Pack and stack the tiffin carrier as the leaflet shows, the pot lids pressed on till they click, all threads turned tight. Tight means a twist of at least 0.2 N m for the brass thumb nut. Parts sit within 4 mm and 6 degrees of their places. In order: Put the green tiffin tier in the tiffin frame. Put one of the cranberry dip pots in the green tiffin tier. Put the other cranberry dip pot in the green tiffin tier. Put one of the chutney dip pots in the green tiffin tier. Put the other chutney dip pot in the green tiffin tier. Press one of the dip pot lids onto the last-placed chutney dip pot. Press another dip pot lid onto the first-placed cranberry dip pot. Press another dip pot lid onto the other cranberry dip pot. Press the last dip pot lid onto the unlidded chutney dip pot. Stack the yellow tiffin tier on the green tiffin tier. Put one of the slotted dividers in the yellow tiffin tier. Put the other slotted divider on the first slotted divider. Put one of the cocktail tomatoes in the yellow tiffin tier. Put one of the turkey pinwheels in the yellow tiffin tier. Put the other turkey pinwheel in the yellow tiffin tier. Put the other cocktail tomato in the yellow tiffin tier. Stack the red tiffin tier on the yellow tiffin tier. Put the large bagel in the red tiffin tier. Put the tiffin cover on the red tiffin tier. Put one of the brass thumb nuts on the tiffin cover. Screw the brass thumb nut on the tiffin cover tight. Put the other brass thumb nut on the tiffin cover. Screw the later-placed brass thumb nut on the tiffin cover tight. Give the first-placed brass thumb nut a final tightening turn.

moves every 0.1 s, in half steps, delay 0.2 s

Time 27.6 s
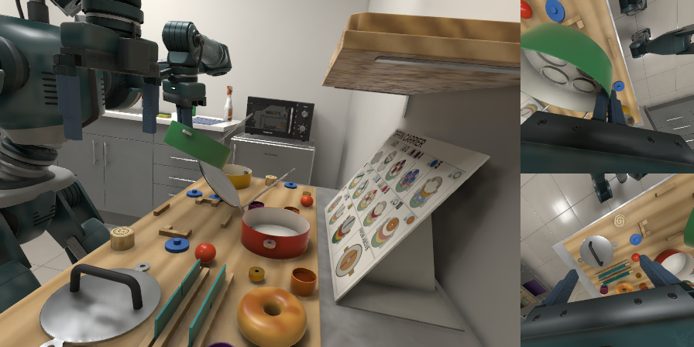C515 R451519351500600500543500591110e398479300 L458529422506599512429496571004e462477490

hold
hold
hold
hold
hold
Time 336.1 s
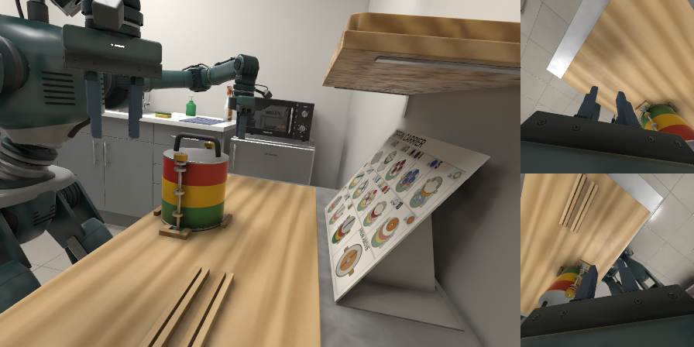C515 R450520351499600500419500441036e393467303 L487534482500600500527500404034e439491540

done
